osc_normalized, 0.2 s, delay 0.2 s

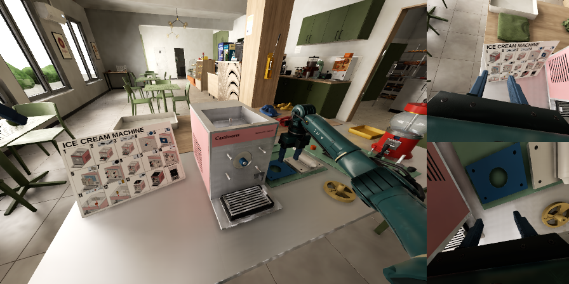R 549 -449 151, 0 0 -100, 2 -100 0, 66. L 510 380 413, 64 0 -77, 0 -100 0, 43. Base. Camera 118 -19 531, 85 -18 -50, -20 -98 0

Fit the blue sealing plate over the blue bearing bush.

[0.000, 0.000, 0.000, 0.000, 0.000, 0.000, -0.20, 0.000, 0.000, 0.000, 0.000, 0.000, 0.000, 0.22, 0.054, -0.059, 0.068]
